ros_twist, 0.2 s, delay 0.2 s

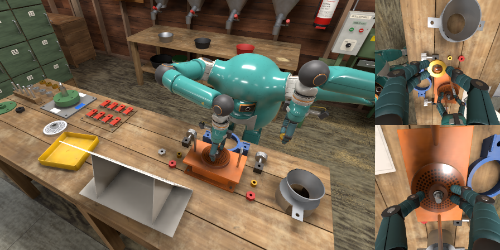R 496 -1 117, -1 -1 -100, -100 -1 1, 50, tips 0 -34 146, 12 33 146, -12 33 146. L 427 221 244, 0 0 -100, 100 0 0, 30, tips 0 25 145, 12 -23 147, -12 -22 146. Base. Camera 1025 134 726, -68 -34 -66, -44 90 -1

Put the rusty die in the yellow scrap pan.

right_twist: {linear: {x: -0.002, y: -0.002, z: -0.001}, angular: {x: 0.00, y: 0.00, z: 0.00}}
right_gripper: {position: 0.051}
right_thumb: {thumb_x: 0.000, thumb_y: 0.000, thumb_z: 0.000}
right_index: {index_x: 0.000, index_y: 0.000, index_z: 0.000}
right_middle: {middle_x: 0.000, middle_y: 0.000, middle_z: 0.000}
left_twist: {linear: {x: 0.000, y: 0.000, z: 0.000}, angular: {x: 0.00, y: 0.00, z: 0.00}}
left_gripper: {position: 0.015}
left_thumb: {thumb_x: 0.000, thumb_y: 0.000, thumb_z: 0.000}
left_index: {index_x: 0.000, index_y: 0.000, index_z: 0.000}
left_middle: {middle_x: 0.000, middle_y: 0.000, middle_z: 0.000}
cmd_vel: {linear: {x: 0.000, y: 0.000}, angular: {z: 0.00}}
